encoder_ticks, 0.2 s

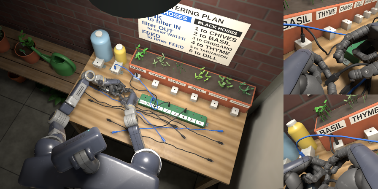R joints -9 7 -17 107 -13 -50 88, 535 -5 949, 49 71 -51, 81 -58 -4, 28, tips 15 25 124, 24 68 125, 7 68 125, -10 40 66, -21 39 59. L joints 21 53 -53 53 91 -73 -19, 550 15 899, -47 -48 -74, -71 71 0, 2, tips 18 -35 106, 19 -57 107, 6 -45 63, -10 -42 56, -22 -42 51. Torso joints 588. Base. Camera -111 -236 2372, 42 7 -91, 14 -99 -2
1950,2124,1850,3268,1900,1475,3048,28,15,25,124,24,68,125,7,68,125,-10,40,66,-21,39,59,2286,2655,1450,2653,3079,1213,1835,2,18,-35,106,19,-57,107,6,-45,63,-10,-42,56,-22,-42,51,588,0,0,2048

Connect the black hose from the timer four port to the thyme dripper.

1950,2124,1850,3267,1900,1476,3049,28,15,26,124,24,68,125,7,68,125,-10,41,66,-21,39,59,2286,2655,1450,2653,3079,1213,1835,0,19,-41,103,20,-52,105,7,-45,63,-10,-42,56,-22,-42,51,588,0,0,2048
